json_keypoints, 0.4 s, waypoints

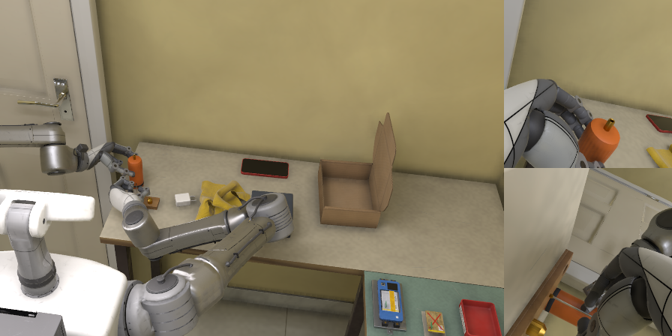R 623 -13 63, 96 -17 -22, 18 98 -1, 6, tips 17 34 122, 18 66 124, 7 46 80, -11 43 72. L 697 17 72, 3 -86 -51, -100 -3 0, 35, tips 14 -25 134, 26 -76 135, 7 -76 135, -11 -47 60. Base. Camera -602 -423 1241, 76 5 -65, 12 -99 6
{"right": {"points": [508.4, 8.1, 90.3, 621.1, -25.6, 63.4, 625.7, 0.1, 63.2], "thumb": [16.9, 33.8, 122.0], "index": [18.3, 65.7, 124.1], "middle": [6.5, 46.5, 80.2], "ring": [-10.6, 43.4, 71.8]}, "left": {"points": [693.7, 119.9, 133.5, 669.6, 16.0, 72.1, 724.6, 17.8, 72.2], "thumb": [14.3, -24.6, 134.0], "index": [26.2, -76.0, 135.1], "middle": [7.2, -75.8, 134.8], "ring": [-11.0, -47.0, 60.3]}, "base": [0.0, 0.0, 0.000]}

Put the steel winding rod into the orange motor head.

{"right": {"points": [508.1, 8.1, 90.5, 621.3, -22.8, 63.6, 624.9, -2.5, 63.5], "thumb": [17.1, 38.0, 121.9], "index": [18.8, 61.3, 123.2], "middle": [6.3, 47.1, 80.2], "ring": [-10.6, 43.2, 71.4]}, "left": {"points": [693.2, 120.7, 132.2, 676.1, 16.3, 72.0, 716.9, 17.6, 72.0], "thumb": [16.3, -46.6, 128.1], "index": [24.8, -64.5, 132.4], "middle": [5.9, -65.7, 131.1], "ring": [-11.0, -47.1, 60.3]}, "base": [0.0, -0.1, -0.001]}
